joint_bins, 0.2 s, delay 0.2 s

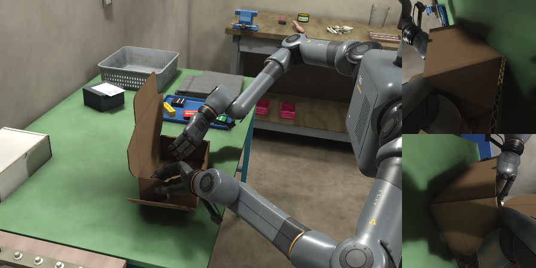R joints 60 64 -84 110 41 -14 -14, 612 -74 887, 64 5 -77, -1 100 6, 7, tips 16 36 123, 25 61 123, 6 58 125, -14 61 120. L joints 20 60 -46 115 19 -17 -33, 613 145 907, 88 2 -47, -2 100 0, 0, tips 15 -37 123, 24 -53 125, 6 -52 123, -13 -51 122. Torso joints 643. Base. Camera 381 963 1548, 14 -86 -49, -98 -18 5

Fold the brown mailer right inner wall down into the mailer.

128 128 128 128 128 128 128 0 128 128 128 128 128 128 128 128 128 128 128 128 131 138 128 136 137 127 133 15 128 130 128 128 126 128 128 125 128 128 125 128 128 128 128 128
